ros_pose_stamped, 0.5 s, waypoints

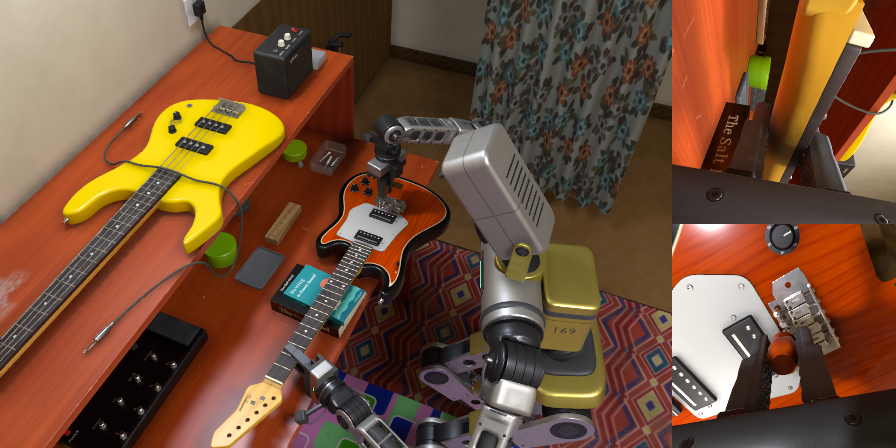R 353 -379 114, 2 5 -100, -57 -82 -6, 20. L 518 145 85, 78 -63 -1, -3 -5 100, 22. Base. Camera 263 916 1368, 12 -67 -73, -99 -15 -3
right_pose: {position: {x: 0.3533, y: -0.3786, z: 0.1140}, orientation: {x: -0.954, y: 0.297, z: -0.002, w: 0.029}}
right_gripper: {position: 0.0195}
left_pose: {position: {x: 0.5181, y: 0.1447, z: 0.0854}, orientation: {x: 0.650, y: 0.288, z: 0.322, w: 0.625}}
left_gripper: {position: 0.0221}
base: {forward: 0.0000, left: 0.0000, turn_left: 0.000}

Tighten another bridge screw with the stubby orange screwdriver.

right_pose: {position: {x: 0.3546, y: -0.3800, z: 0.1141}, orientation: {x: -0.986, y: -0.165, z: -0.013, w: 0.024}}
right_gripper: {position: 0.0099}
left_pose: {position: {x: 0.5181, y: 0.1450, z: 0.0813}, orientation: {x: 0.650, y: 0.290, z: 0.320, w: 0.625}}
left_gripper: {position: 0.0000}
base: {forward: -0.0002, left: 0.0000, turn_left: 0.000}
